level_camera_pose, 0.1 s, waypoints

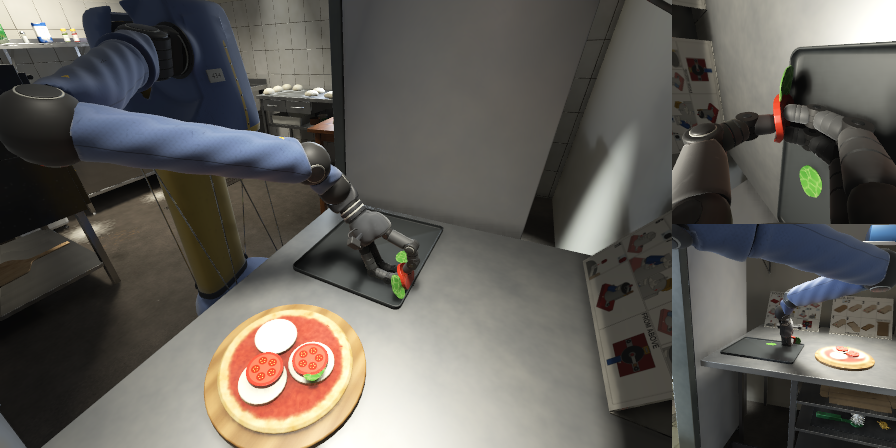R 144 479 552, 61 70 -37, -60 71 36, 3, tips 0 -17 159, 15 8 161, -15 9 161. Base. Camera 516, -2 52 86, 100 4 0
R536620388561570463440571536003t500500500i500500500m500500500 B500500500

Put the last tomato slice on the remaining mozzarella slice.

R529609386561570463440571535000t500504498i500497498m500497498
